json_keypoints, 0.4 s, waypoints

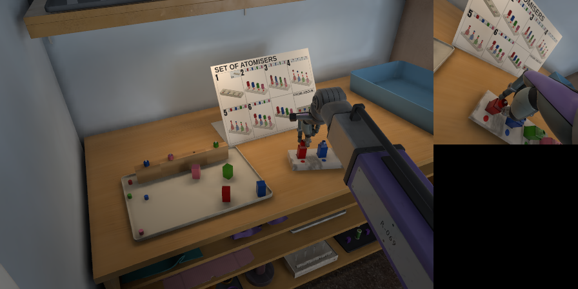R 616 -404 893, 0 0 -100, 76 -64 0, 0, tips 4 36 123, 24 57 122, 5 39 90, -9 33 81, -18 34 72. Base. Camera 170 331 1466, 63 -52 -57, -66 -75 -5
{"arm": {"points": [615.5, -404.3, 1012.6, 608.2, -397.5, 892.6, 623.5, -410.4, 892.6], "thumb": [3.7, 36.0, 123.4], "index": [24.1, 56.6, 121.6], "middle": [5.4, 38.9, 89.8], "ring": [-9.0, 33.4, 81.4], "little": [-18.1, 33.7, 71.7]}, "base": [0.0, 0.0, 0.000]}

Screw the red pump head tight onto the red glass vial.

{"arm": {"thumb": [15.1, 40.4, 121.1], "index": [17.7, 57.3, 121.0], "middle": [5.4, 37.7, 89.2], "ring": [-9.0, 33.5, 81.4], "little": [-17.9, 33.3, 71.4]}, "base": [-0.1, 0.0, 0.000]}
